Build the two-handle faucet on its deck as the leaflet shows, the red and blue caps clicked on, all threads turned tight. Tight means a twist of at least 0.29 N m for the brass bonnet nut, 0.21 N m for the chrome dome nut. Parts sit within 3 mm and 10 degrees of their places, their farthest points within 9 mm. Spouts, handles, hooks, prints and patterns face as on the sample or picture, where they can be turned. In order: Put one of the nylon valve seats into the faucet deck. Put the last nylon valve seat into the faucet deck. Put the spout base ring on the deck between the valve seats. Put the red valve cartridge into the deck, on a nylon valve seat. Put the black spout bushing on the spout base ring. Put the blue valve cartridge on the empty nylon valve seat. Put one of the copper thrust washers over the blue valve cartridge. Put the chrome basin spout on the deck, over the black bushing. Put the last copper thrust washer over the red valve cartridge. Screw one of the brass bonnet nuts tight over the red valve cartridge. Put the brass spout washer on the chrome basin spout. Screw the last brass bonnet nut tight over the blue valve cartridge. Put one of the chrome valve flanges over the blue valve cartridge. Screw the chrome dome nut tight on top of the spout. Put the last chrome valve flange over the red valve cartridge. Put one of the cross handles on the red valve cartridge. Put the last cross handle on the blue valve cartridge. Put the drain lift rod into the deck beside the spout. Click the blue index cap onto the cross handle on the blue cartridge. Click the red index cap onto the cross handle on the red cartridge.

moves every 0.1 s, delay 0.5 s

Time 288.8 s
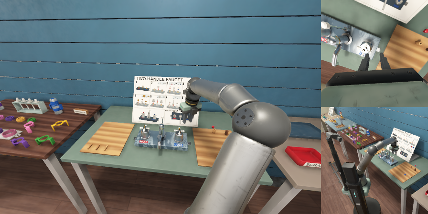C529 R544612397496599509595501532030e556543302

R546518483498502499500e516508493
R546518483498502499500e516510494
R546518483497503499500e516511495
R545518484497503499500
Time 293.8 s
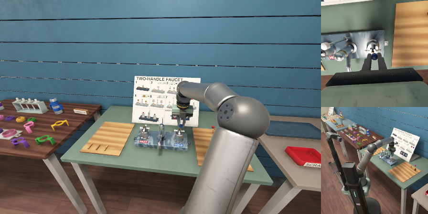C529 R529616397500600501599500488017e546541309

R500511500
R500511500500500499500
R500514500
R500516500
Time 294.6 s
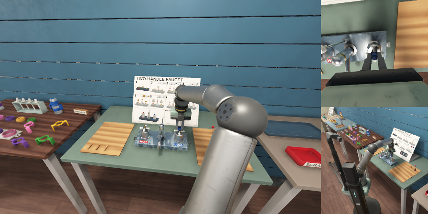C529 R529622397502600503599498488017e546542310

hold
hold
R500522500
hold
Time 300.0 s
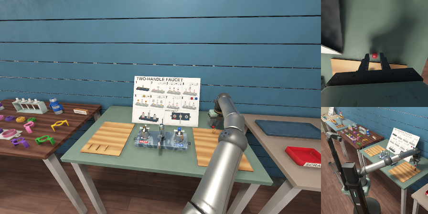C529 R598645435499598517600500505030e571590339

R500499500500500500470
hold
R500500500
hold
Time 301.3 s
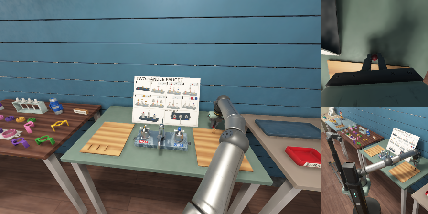C529 R597644435499598517600500505018e571589338

R453480488500498500500
R453482488
R452482488499498501500
R453482488499497501500
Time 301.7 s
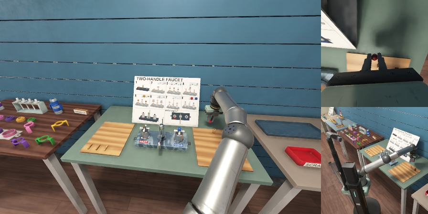C529 R584630432499598518600500507018e568575332

R452482488
R452481488500498500500
R452482488500498500500
R453482488500498500500
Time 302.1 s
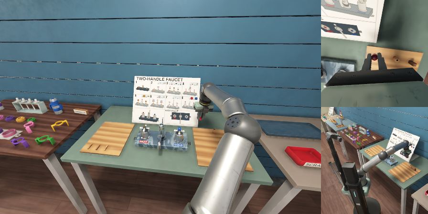C529 R563622427499598517600500509018e563563326

R453482488500498500500e480483493
R452482488500498501500e479484494
R452481488500498501500
R453482488499498500500
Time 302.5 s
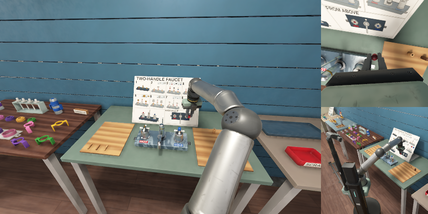C529 R545615422498599517599500512018e558556323

R453482488499498500500
R453482488500498500500
R453482488500498500500
R452482488500498500500
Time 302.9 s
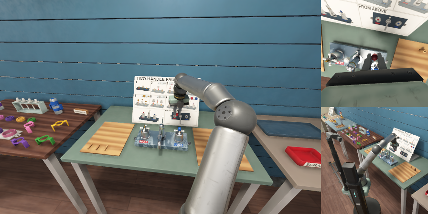C529 R524607417497598517599500515018e550549319

R453485488500498500500
R455495488500498501500
R458508490500498501500e484498503
R470524493
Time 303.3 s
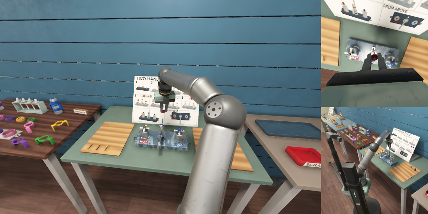C529 R500598411497599517598500519018e539544319

R483536495500499500500
R495540498
R498536500
R500526500
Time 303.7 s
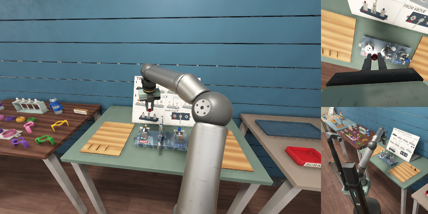C529 R480596406496599517598500521018e531543320

R500516500
R501507500
hold
hold
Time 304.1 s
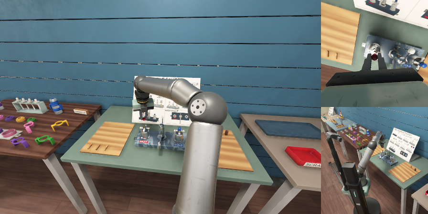C529 R476612405496599517597500522018e532544323

hold
R499504500499500501500
R499509500499500502500
R500512500
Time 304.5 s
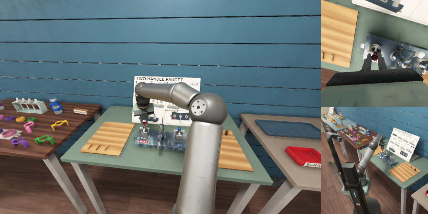C529 R476616405496598517598500522018e532545323

R500512500500500501500
R500513500
R500514500
R500517500
R500521500
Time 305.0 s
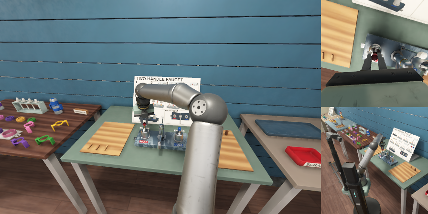C529 R476619405494599516597502522018e533546324

R500522500
hold
hold
R500515500e498503504
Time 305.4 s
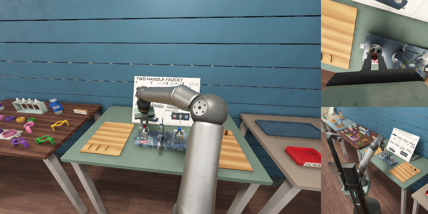C529 R476621405494598517597503522018e534547325

R500509500
R500504500
R500499500
R500498500
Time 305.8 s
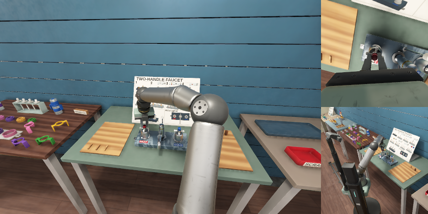C529 R476621405493598518597503522018e534546325

hold
hold
R500498500500500500510
hold
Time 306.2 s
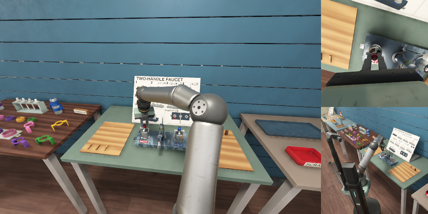C529 R476621405494598516597503522018e533546324

hold
hold
hold
hold
R500493500
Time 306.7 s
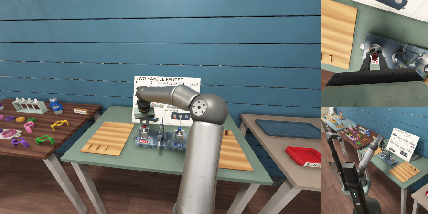C529 R476621405494598516597503522028e533546324

R501484498
R505471494501501500500
R510462489502502500532
R517463480504502500500
R523470474505503500500
